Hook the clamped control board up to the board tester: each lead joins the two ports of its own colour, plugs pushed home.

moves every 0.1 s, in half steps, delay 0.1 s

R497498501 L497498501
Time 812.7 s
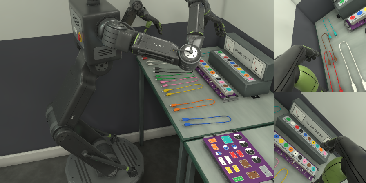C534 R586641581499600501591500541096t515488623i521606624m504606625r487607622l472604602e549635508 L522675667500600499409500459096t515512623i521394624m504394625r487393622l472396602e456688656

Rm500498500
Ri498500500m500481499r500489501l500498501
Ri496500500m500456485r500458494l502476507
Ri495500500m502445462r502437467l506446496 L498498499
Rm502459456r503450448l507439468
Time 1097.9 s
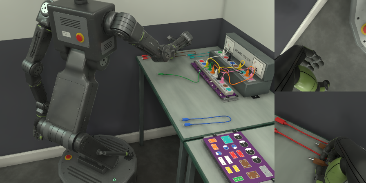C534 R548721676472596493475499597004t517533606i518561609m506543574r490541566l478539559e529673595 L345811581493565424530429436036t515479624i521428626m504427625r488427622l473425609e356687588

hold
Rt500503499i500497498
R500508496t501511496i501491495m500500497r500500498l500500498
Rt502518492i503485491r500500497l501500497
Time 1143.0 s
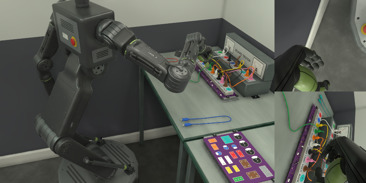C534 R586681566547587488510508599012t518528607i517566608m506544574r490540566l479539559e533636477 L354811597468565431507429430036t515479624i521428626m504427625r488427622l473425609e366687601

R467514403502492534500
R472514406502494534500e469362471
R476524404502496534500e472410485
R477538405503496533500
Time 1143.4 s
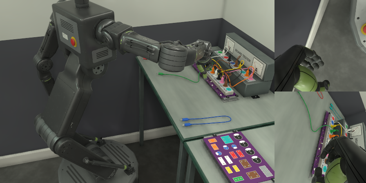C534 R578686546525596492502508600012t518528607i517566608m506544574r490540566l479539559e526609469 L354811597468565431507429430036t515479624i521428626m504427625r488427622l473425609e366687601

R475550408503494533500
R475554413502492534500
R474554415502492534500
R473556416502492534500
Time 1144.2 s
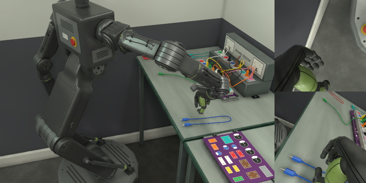C534 R565708509479598496490501599012t518528607i517566608m506544574r490540566l479539559e526616469 L354811597468565431507429430036t515479624i521428626m504427625r488427622l473425609e366687601

R492524479500496514500
hold
hold
hold
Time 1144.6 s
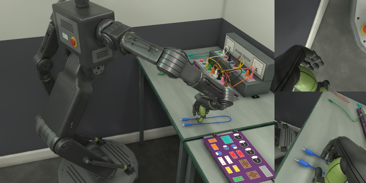C534 R563712505471596497487500599012t518528607i517566608m506544574r490540566l479539559e528621470 L354811597468565431507429430036t515479624i521428626m504427625r488427622l473425609e366687601

hold
hold
R501498506
hold
hold
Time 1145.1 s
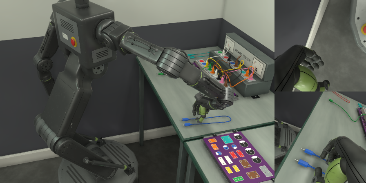C534 R563712505471596496487500599012t518528607i517566608m506544574r490540566l479539559e528621470 L354811597468565431507429430036t515479624i521428626m504427625r488427622l473425609e366687601

hold
R487508499500502500500
R474518493
R469524490498502499500
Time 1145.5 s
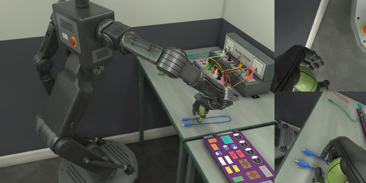C534 R561713505471596497488500599012t518528607i517566608m506544574r490540566l479539559e527620470 L354811597468565431507429430036t515479624i521428626m504427625r488427622l473425609e366687601

R469524490498502499500
R478524491500502500500
R488524492
R497522493
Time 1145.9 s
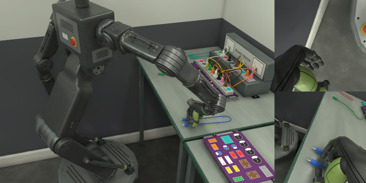C534 R556718503471596497489500599012t518528607i517566608m506544574r490540566l479539559e527619469 L354811597468565431507429430036t515479624i521428626m504427625r488427622l473425609e366687601

R500514496
R501506498
hold
hold
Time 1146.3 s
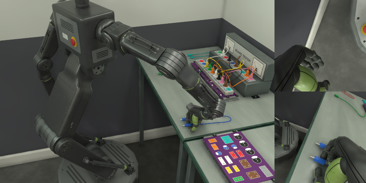C534 R556722501471596497490500599012t518528607i517566608m506544574r490540566l479539559e527621470 L354811597468565431507429430036t515479624i521428626m504427625r488427622l473425609e366687601

R501500503t500505500i501495500
R501502503
R501504503i501495500
R498506503i500495500
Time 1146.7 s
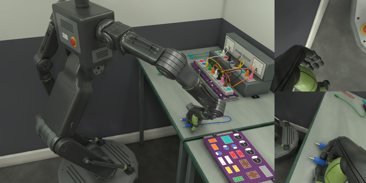C534 R556722501471596497490500599006t518531606i518562608m506544574r490540566l479539559e527621470 L354811597468565431507429430036t515479624i521428626m504427625r488427622l473425609e366687601

Ri500495500
R499504502t499502500i500495500
Rt500500499i500499499
Rt501508496i502493496m500500498r500500498l500501498
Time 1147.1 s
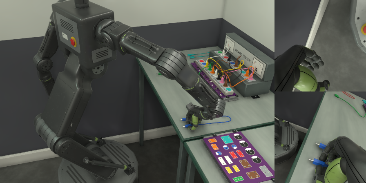C534 R556722501471596497489500599003t518532606i518558608m506544574r490540566l479539559e527622470 L354811597468565431507429430036t515479624i521428626m504427625r488427622l473425609e366687601

Rt502515492i503487491m500500497r500500497l501500497
Rt502517491i503484490m500500497l501500497
R499504502i503485492m500500497r500500497l501501497
Rt501517492i503484492m500500497r500500497l501500498
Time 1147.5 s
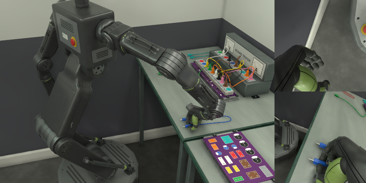C534 R556722501471596497489500599001t518535605i519557606m506544571r490540563l479539556e527622470 L354811597468565431507429430036t515479624i521428626m504427625r488427622l473425609e366687601

Rm500500497r500500497l500500498
Rm500500497r500500497l500500498
hold
Rt502517491m500500497r500501497l500501498
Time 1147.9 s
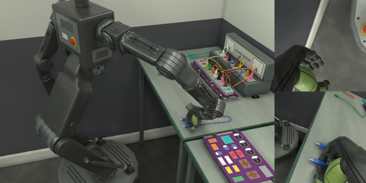C534 R556722501471596497490500599000t518535605i519556607m506544567r490540559l479540553e527622470 L354811597468565431507429430036t515479624i521428626m504427625r488427622l473425609e366687601

hold
Rm500500497
Rm500501498r499501499l500501499
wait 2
R501490503t502515492i503486492r500502499
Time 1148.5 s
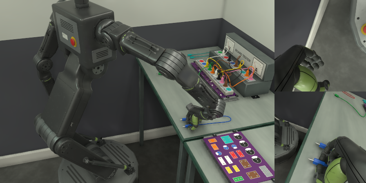C534 R556722501471596497490500599001t518535605i519556607m506545563r490541557l478541551e527622470 L354811597468565431507429430036t515479624i521428626m504427625r488427622l473425609e366687601

R498480506t501513493i502487493m500500499
R496468521499500497500t501511494i502490494l500501499
R492460542499502494500t500506496i501494497m500501499r500501499
R490454565499502490500t500503498i500496499
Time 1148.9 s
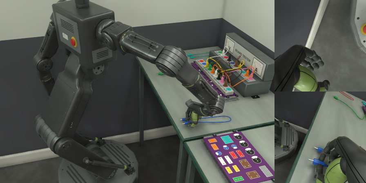C534 R555716505473596496490501599001t518534606i519557607m506545562r490543556l478542551e526616469 L354811597468565431507429430036t515479624i521428626m504427625r488427622l473425609e366687601

R486454581500504486500
R483466594498504480500i501496498
R480480603498504477500
R479488608496506476500
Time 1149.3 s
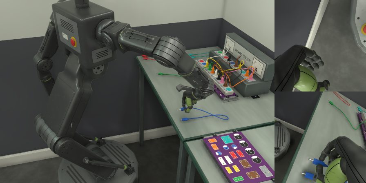C534 R552710521484599496492503600002t518534606i518558608m506546562r490544555l478542550e524609468 L354811597468565431507429430036t515479624i521428626m504427625r488427622l473425609e366687601

R481492604499506476500t500504498i501494497
R484494592500504478500t500505498m500499501
R486494574499504483500t500506497i501493496e518514513
R487496565500504486500t500505498i501494497e515520510
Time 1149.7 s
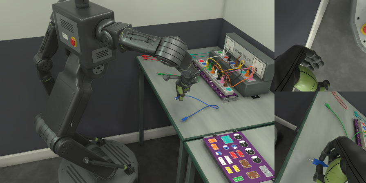C534 R549708543502600494497506600002t518534606i518557608m506545563r490544555l478542550e527610470 L354811597468565431507429430036t515479624i521428626m504427625r488427622l473425609e366687601

R484496566500504486500t501503499i501496498
R487496570501504484500
R489496569499504483500
R489496576498506480500t500503498r500500501
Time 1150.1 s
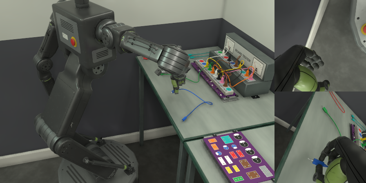C534 R545708557513599493500507600002t519534606i519557608m506545563r490544555l478542550e529624471 L354811597468565431507429430036t515479624i521428626m504427625r488427622l473425609e366687601

R488496590498506477500t500505498i501494498e488660530
R484496604497508475500e486680562
R482496607497508472500
R481494609497506472500t500506497i501494496
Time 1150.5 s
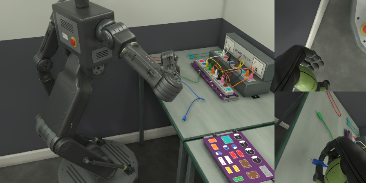C534 R543707575527596491505508600002t518534606i519557609m506545563r490543556l478542550e527651478 L354811597468565431507429430036t515479624i521428626m504427625r488427622l473425609e366687601

R479496608497506475500t500505498
R483494605497506475500i500495497
R491490603497506472500
R513480596497506472500
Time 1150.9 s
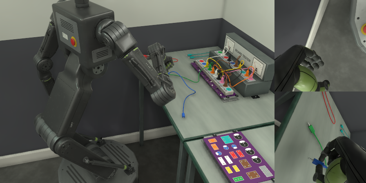C534 R540705601547587487512508599002t518534606i518556608m506545563r490543556l478542550e524679511 L354811598468565431507429430036t515479624i521428626m504427625r488427622l473425609e366687601

R545466571497506472500i501495497
R571456552498504473500
R582452543498504473500
R584452539497506475500t500506498
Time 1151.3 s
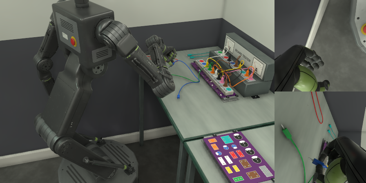C534 R553696614564575483518508598002t518534606i518556608m506545563r490543556l478542550e528678527 L354811598468565431507429430036t515479624i521428626m504427625r488427622l473425609e366687601

R583452541497506475500t500507497i501493496
R585460542498504473500t501508496
R588474544498504473500t501509496i502491495
R593486545498504473500t501510495
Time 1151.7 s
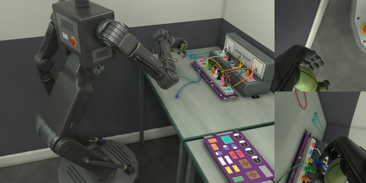C534 R572687623576561478524505597001t518534606i518556608m506545563r490543556l478542550e533673537 L354811598468565431507429430036t515479624i521428626m504427625r488427622l473425609e366687601

R593492545497504475500i502490494
R593498545497504475500
R589504542497504475500
R576518537499504476500e502482546
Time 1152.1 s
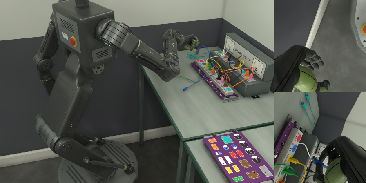C534 R593686632585545473529503596001t519535606i518556608m506545563r490543556l478542550e534669547 L354811598468565431507429430036t515479624i521428626m504427625r488427622l473425609e366687601

R555536525500502481500
R535546513501502487500
R518546505501500491500
R509534501499500494500t500508496i502491495
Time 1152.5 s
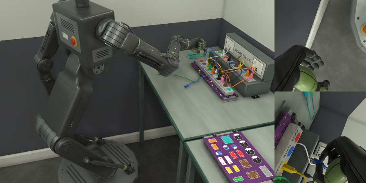C534 R602693636589535471531500595001t519535606i518556608m506545563r490543556l478542550e533669554 L354811598468565431507429430036t515479624i521428626m504427625r488427622l473425609e366687601

R503516499t499505498i501494497r500500499
Rt500504498i501495497
hold
hold
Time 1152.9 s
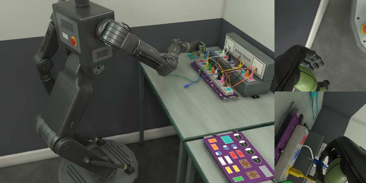C534 R603696636589534471531500595001t518534606i518556608m506545563r490543555l478542550e532669554 L354811598468565431507429430036t515479624i521428626m504427625r488427622l473425609e366687601

Rt500504498
hold
R499498497
R499498494
hold
R501500498
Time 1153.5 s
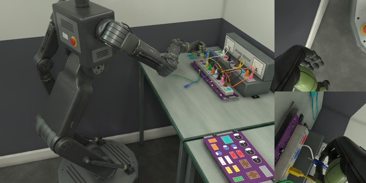C534 R602696636589534471531500595002t518534606i518556608m506545563r490543555l478542550e532669554 L354811598468565431507429430036t515479624i521428626m504427625r488427622l473425609e366687601

hold
hold
R500500500t500506497i501493496r500500501l500499501
R497504501499500494500t500508496i502491495
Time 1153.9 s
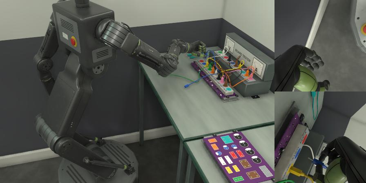C534 R603696636589534471531500595002t518534606i518556608m506545563r490543555l478542550e532669554 L354811598468565431507429430036t515479624i521428626m504427625r488427622l473425609e366687601

R497508501496500491500
R497510501495500490500t500509496
R497510501495500490500r499500499
R497512501495500492500
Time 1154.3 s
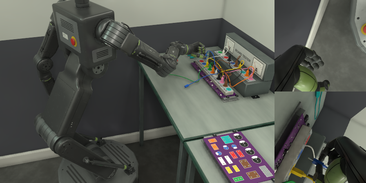C534 R602698636592527470531501595001t518534606i519556608m506545563r490543556l478541551e531670555 L354811598468565431507429430036t515479624i521428626m504427625r488427622l473425609e366687601

R497512501495500492500
R497510501497500493500
R498510499497500493500
R500510500
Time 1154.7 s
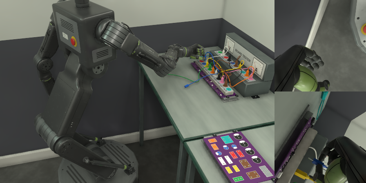C534 R602700636593522469531502595001t518534606i519556608m506545563r489543556l478541551e529671557 L354811598468565431507429430036t515479624i521428626m504427625r488427622l473425609e366687601

R500510500
R500508500
R499506497
R499506497i501490494
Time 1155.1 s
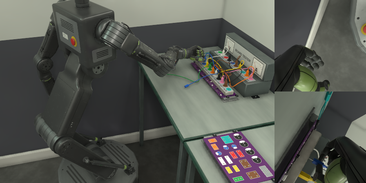C534 R602702636593520469531502595001t518534606i519556608m506545563r489543556l478541551e528671558 L354811598468565431507429430036t515479624i521428626m504427625r488427622l473425609e366687601

R501506498
R500504500
R500504500
hold
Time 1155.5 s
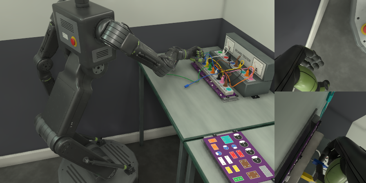C534 R602703636593520469531502595001t518534606i518556609m506545563r489543556l478541551e528671558 L354811598468565431507429430036t515479624i521428626m504427625r488427622l473425609e366687601

R500504500t501510496i502489493
Rt502512495i503488492
Rt502514493i503486490
Rt503516492i504484489
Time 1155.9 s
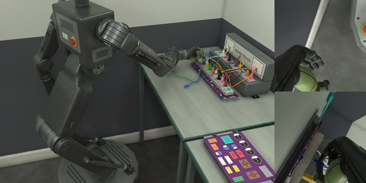C534 R602703636593520469531502595001t518534607i518556609m506545563r489543556l478541551e528672558 L354811598468565431507429430036t515479624i521428626m504427625r488427622l473425609e366687601

Rt502517490i504483487
R501502498504500505500t503523485i505478482
R501504498509500515500t504525483i506476480
R501506498513498520500
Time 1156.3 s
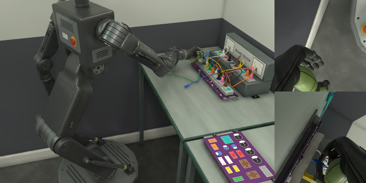C534 R602704636592526470531501595001t518535606i519556609m506545563r489543556l478541551e528672557 L354811598468565431507429430036t515479624i521428626m504427625r488427622l473425609e366687601

R500510500511498516500
R497514501507500507500i506476479
R497518501505500503500
R497520501504500500500
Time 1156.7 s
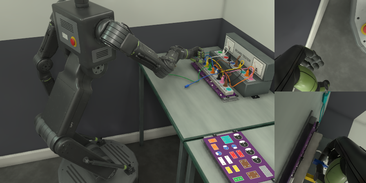C534 R602706636590534472531497595000t517535606i518556609m506545563r489543556l478541551e529672555 L354811598468565431507429430036t515479624i521428626m504427625r488427622l473425609e366687601

R497522498504500500500
R495524497
R496528495
R495530492501500503500t505525482i506476479
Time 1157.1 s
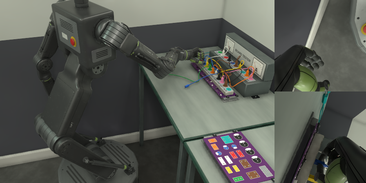C534 R601706636590533473531494595000t516536606i518557609m506545563r489543556l478541551e528673555 L353811597468565431507429430036t515479624i521428626m504427625r488427622l473425609e366687601

hold
hold
hold
R498520496
